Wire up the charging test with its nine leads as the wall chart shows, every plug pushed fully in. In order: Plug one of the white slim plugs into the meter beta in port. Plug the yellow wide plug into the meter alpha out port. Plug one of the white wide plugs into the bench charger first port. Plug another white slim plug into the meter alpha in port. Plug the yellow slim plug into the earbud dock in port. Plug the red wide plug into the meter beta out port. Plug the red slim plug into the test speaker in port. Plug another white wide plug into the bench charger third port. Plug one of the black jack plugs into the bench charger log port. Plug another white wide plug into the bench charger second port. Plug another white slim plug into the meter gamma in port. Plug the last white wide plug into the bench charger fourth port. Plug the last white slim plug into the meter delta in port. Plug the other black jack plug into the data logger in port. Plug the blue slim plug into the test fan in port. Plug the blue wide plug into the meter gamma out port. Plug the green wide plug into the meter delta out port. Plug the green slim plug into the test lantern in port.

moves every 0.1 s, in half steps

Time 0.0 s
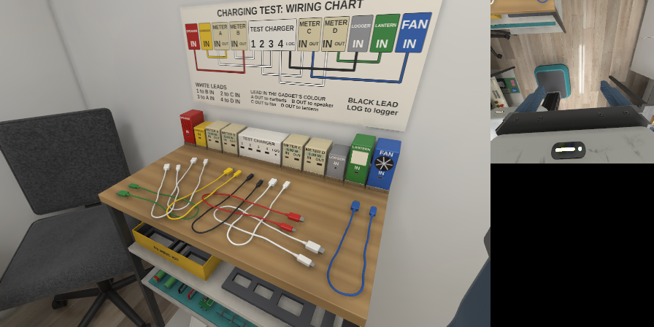C530 R525528244500600500589500454110e448427217

hold
B502500503
B508500512
B516500526
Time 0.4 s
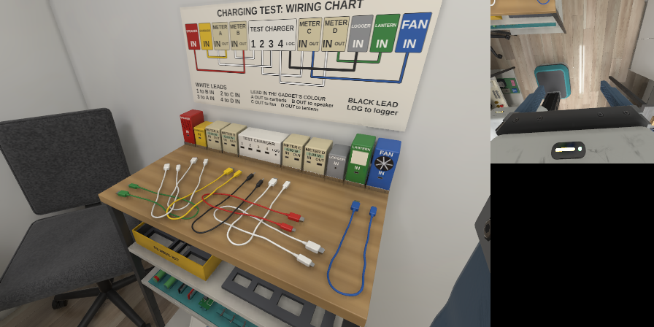C530 R526528247500600500589500454110e448427218

B524501543
R500502504 B532501560
R499500503 B539503576
B545504588
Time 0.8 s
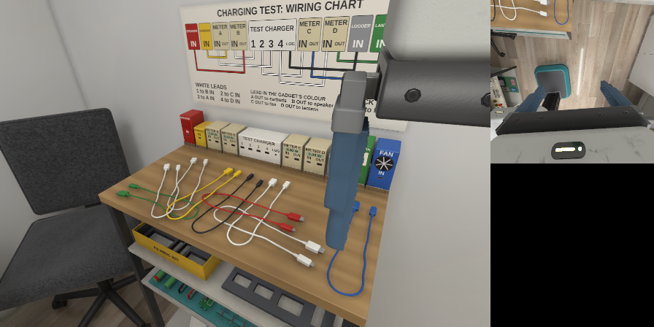C530 R524528272500600500594500465110e451427233

R498500504 B549504599
R500500500 B552506608
B555509612
R496500505 B554509611
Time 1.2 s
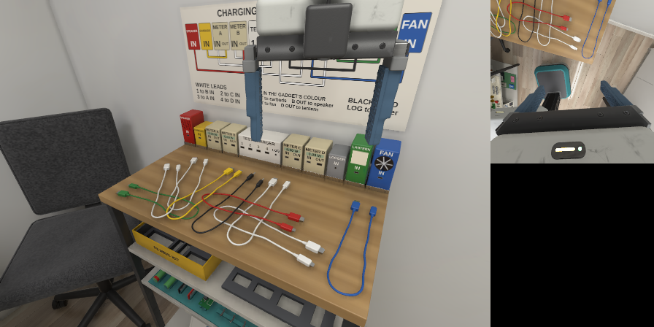C530 R513528314500600500599500486110e450427259

R498500501500498500500 B551508609
B549513596
R497500502 B546516576
B537512564
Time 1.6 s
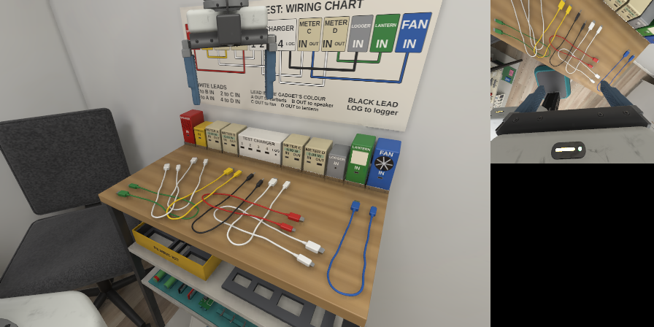C530 R490528355500600499599500514110e444427284

R511498488 B532515546
R501498494500502500500 B526519523
B517519515
R507500496 B509519504
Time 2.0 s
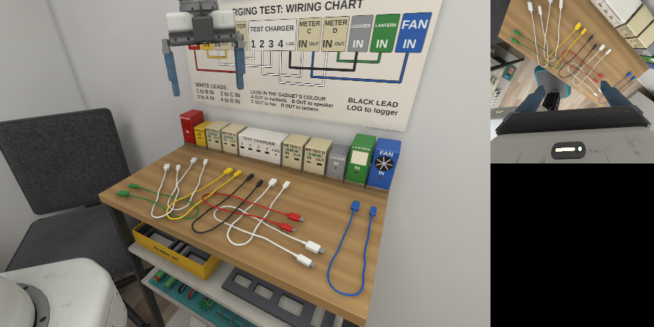C530 R481528368500600499598500522110e440427296

hold
hold
hold
hold
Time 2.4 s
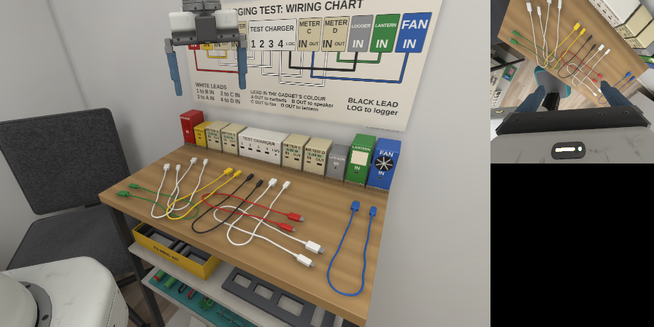C530 R482528368500600499598500522110e440427297

hold
hold
hold
B500500500
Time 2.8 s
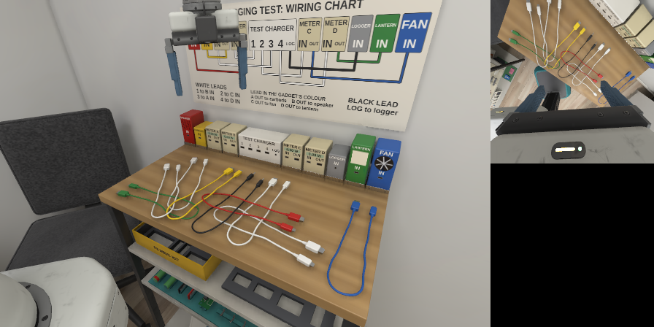C530 R482528368500600500598500521110e440427297

R500506500e500508500
R500520500e500522500
R500538500e500538500
R500552500e501546502
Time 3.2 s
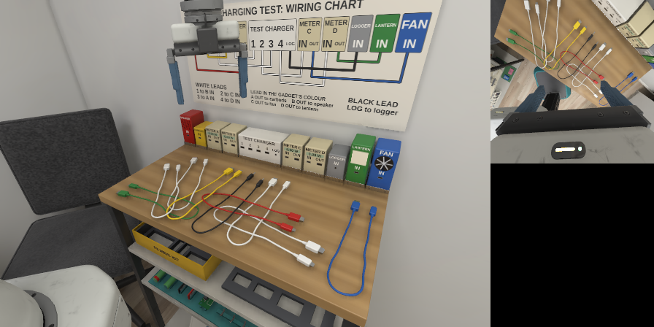C530 R482534368500600499598500521110e440431297

R500556500e502548503
R500552500e502546503
R500546500e500544500
R500542500e499544498
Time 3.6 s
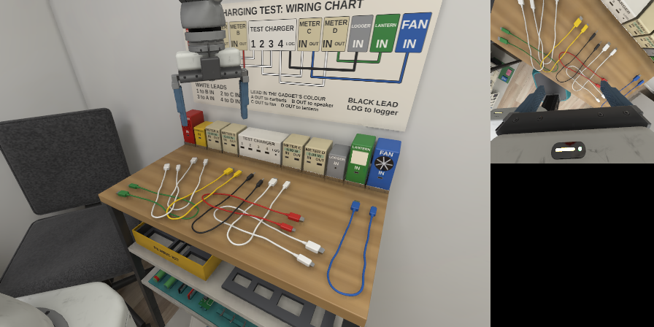C530 R482544368500600499598500521110e440441298

R500542500e499544498
R500544500e500544500
R500540500e499542498
R500526500e497538495
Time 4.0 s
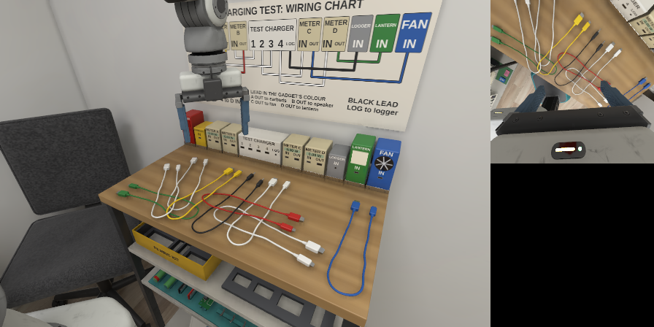C530 R482553368500600499598500521110e440449298

hold
hold
hold
hold
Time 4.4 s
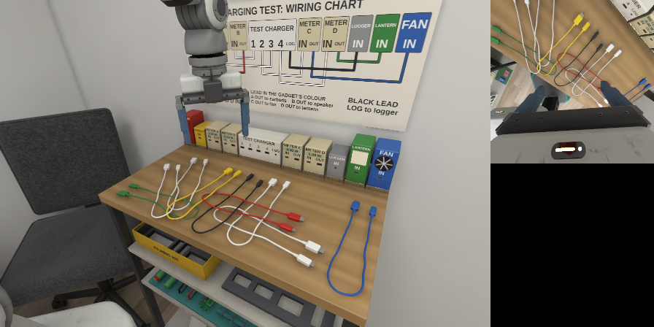C530 R482553368500600500598500521110e440452297

hold
R497506507500502500460
R493512519503502501460
R485520540506504501460
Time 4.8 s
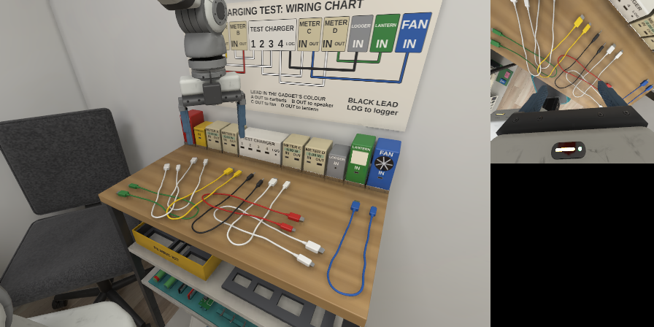C530 R481554370500600501598500520095e440452298

R479528558508508502460
R472540576511510503460
R468546588513512502460
R465548595514512500460
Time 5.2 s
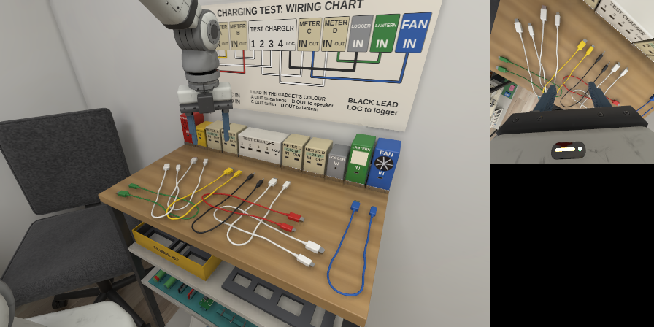C530 R475562386499600508599500513059e442456308

R465548595514512500467
R465548595515512502500
R466548594515512502500
R467546591514512500500
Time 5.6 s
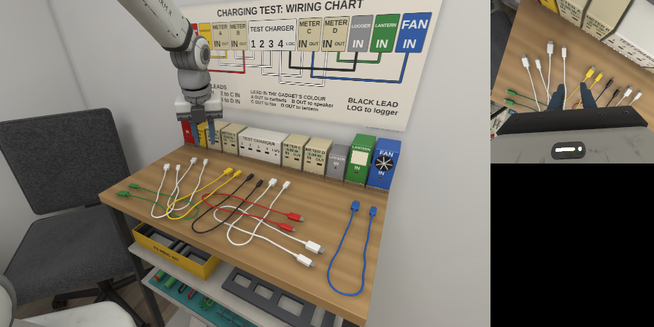C530 R468572405499598517600500505030e443462321

R468544588514512500500
R473540573512510500500
R479538558510508501500
R489536535507506500500
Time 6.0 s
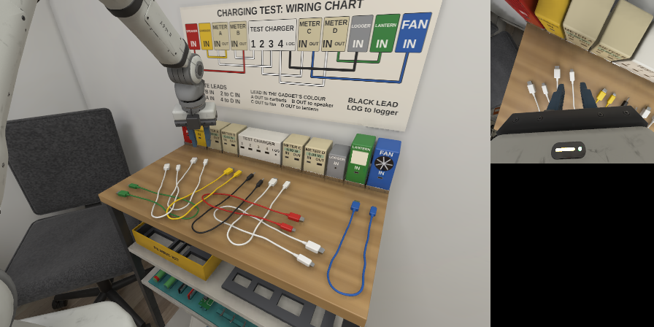C530 R463581419501597524600500498030e443468332

R493534519
R497526507
R500518500
R502508499
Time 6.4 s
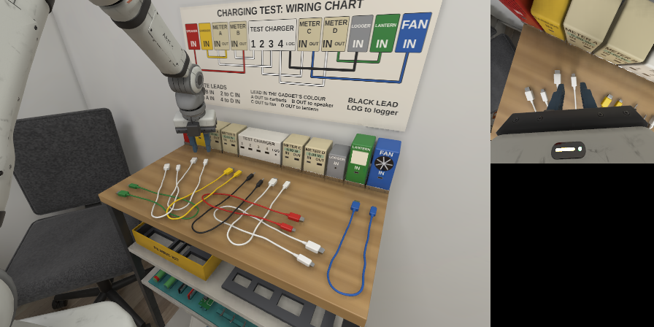C530 R463586420501597525600500497030e443471336

hold
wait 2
R500510500
R502522499
R503532501
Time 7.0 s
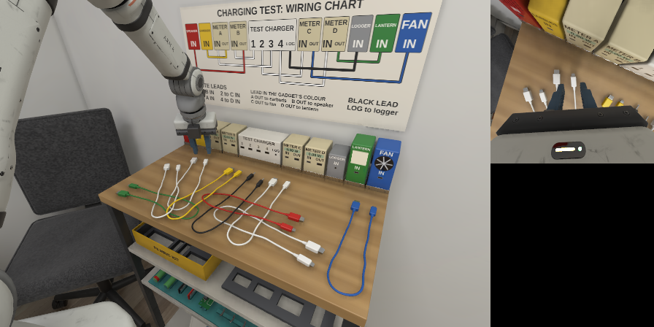C530 R463588420501597525600500497030e443472337

R504532502
R503528501
R503522501502498499500
R500518500
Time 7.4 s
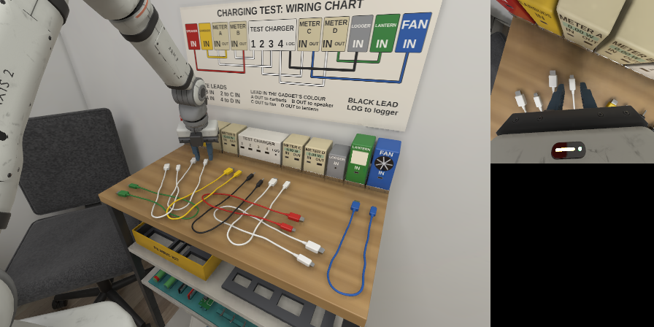C530 R463593421501597525600500498030e444475339

R500512500500500500500
R500506500
hold
hold
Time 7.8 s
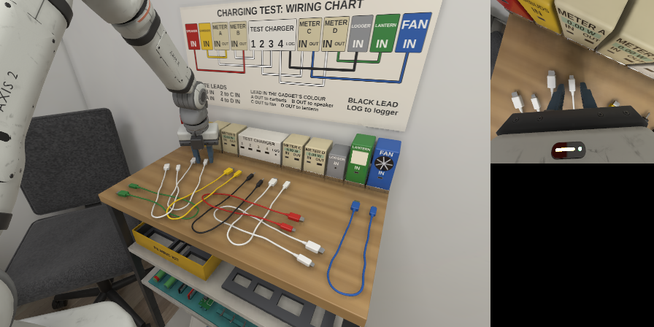C530 R463595421501597525600500498030e445476340

hold
R499502498
R499504498
R500506500
R500506500
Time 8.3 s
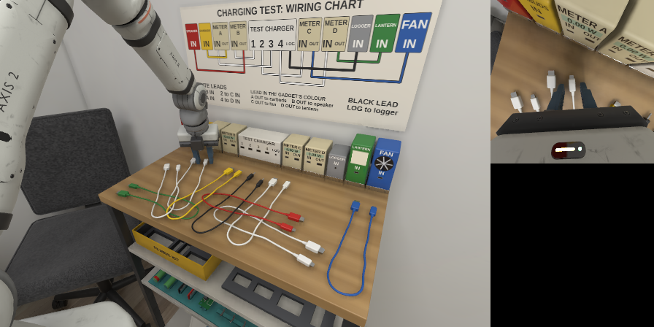C530 R463596421501597525600500498030e445476341

R500506500
R500506500
R500506500
R500506500
R500500500
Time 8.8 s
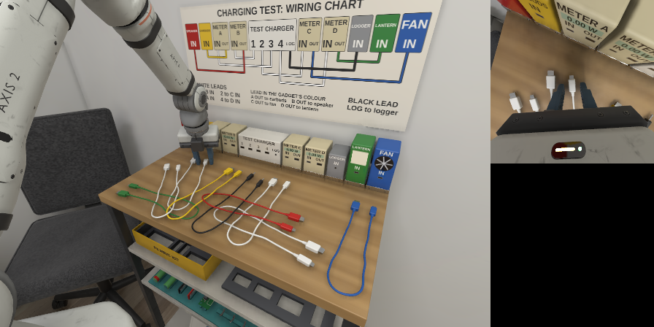C530 R463597421501597526600500498030e445476341

hold
hold
hold
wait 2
R500500500500500500470
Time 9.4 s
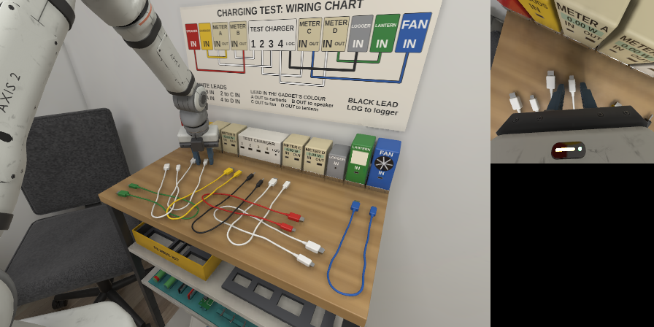C530 R463597421501597525600500498030e445476341

hold
hold
hold
hold
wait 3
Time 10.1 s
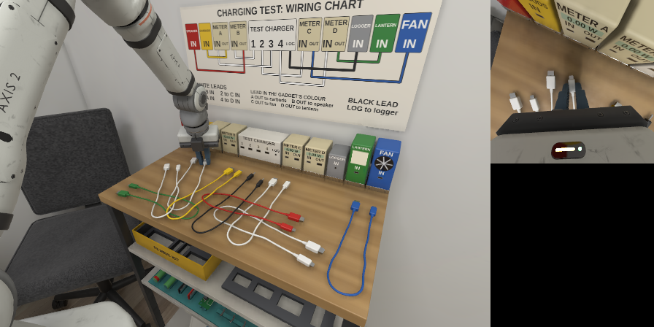C530 R463597421501597525600500498012e445476341

R500486500
R500470500
R500444500
R501428502500502500500
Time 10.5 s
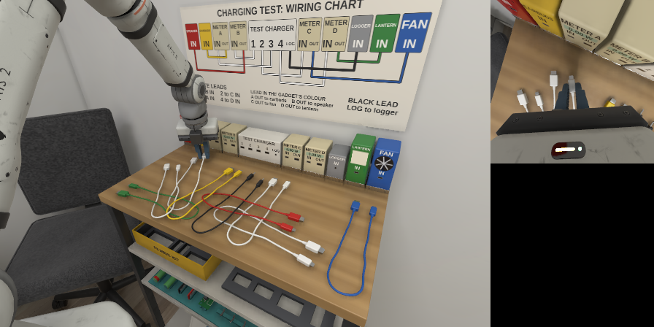C530 R463589421501597525600500498012e444474338

R506430501500510500500
R513448502500522500500
R524472504498538501500
R532492506498552501500
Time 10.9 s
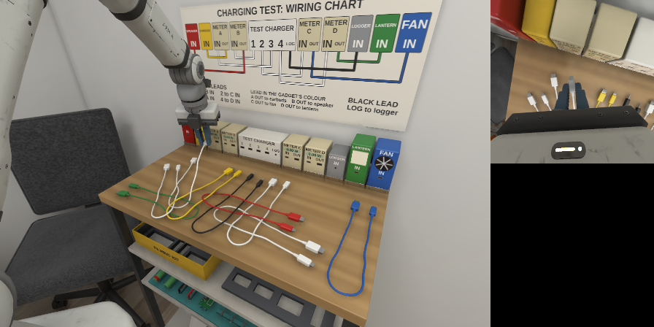C530 R467580421505597524598500478012e443470334

R537508510500554500500
R534520514500546500500
R528526518500532500500
R522532520500518500500
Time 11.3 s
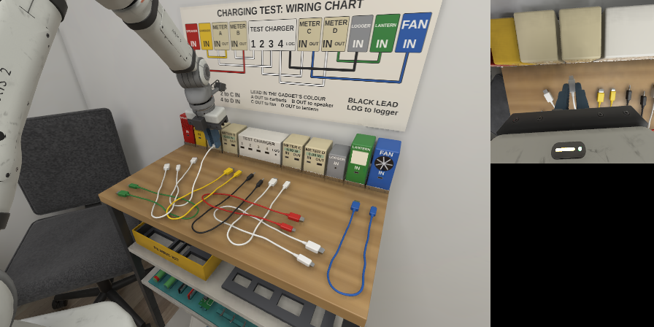C530 R473584425512597521587500451012e445474338

R514526515
R508518509
hold
hold
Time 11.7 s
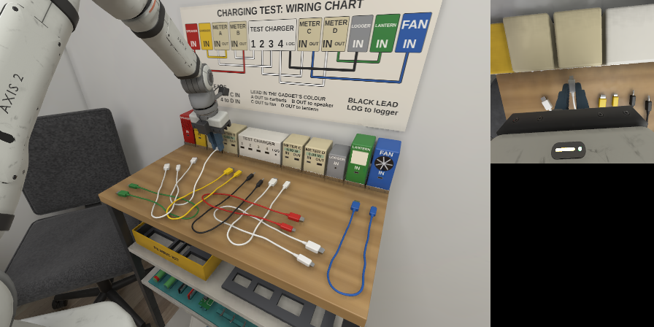C530 R475587426512597522587500450012e446477341

R500500500
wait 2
R501500502
R503498505
R507498507
R508498509
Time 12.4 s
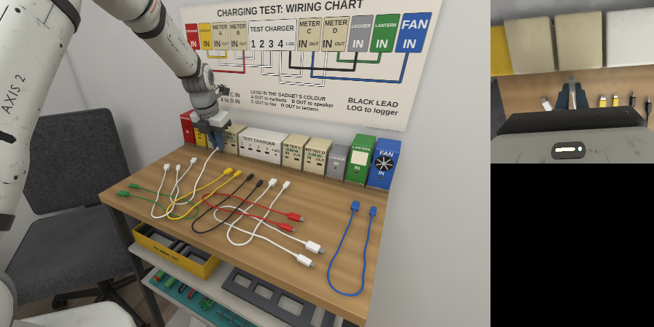C530 R475587427512597522587500450012e446478342

R506500510
R505500509
R504500507
R505498509
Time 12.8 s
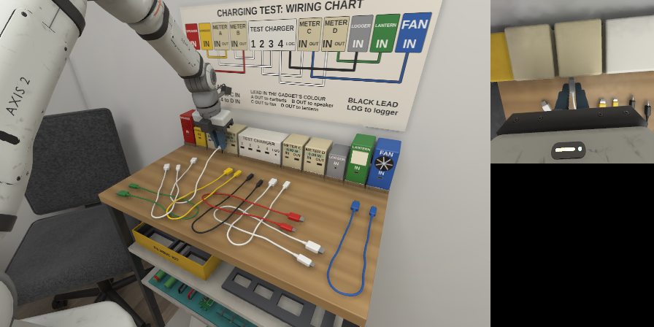C530 R476587429512597522587500450012e447479343

R505500509
R506500510
R506500510
R508500514
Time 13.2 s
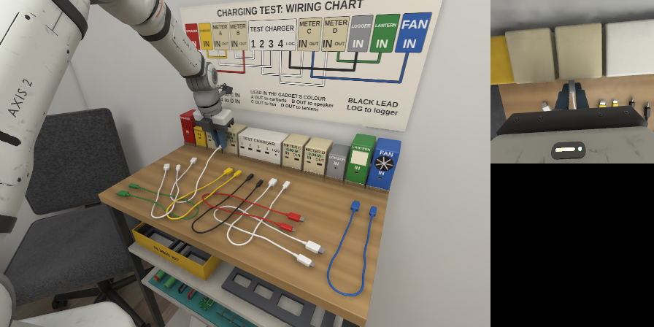C530 R477587430512597521587500450012e447480344

R508500514
R508500514
hold
R503500505
